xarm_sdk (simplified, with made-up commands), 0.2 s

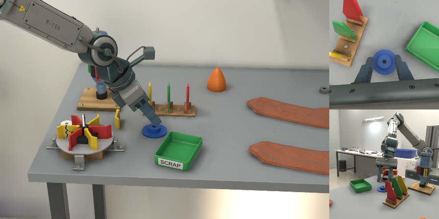R 646 -14 48, 51 21 -84, 38 -92 1, 42. Camera 751 -1093 678, -6 87 -49, 100 7 0
arm.set_servo_cartesian([645.6, -13.6, 48.2, 179.5, -33.4, 22.9])
arm.set_gripper_position(327)

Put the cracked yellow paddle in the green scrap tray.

arm.set_servo_cartesian([615.9, -26.7, 77.4, 179.5, -30.9, 18.8])
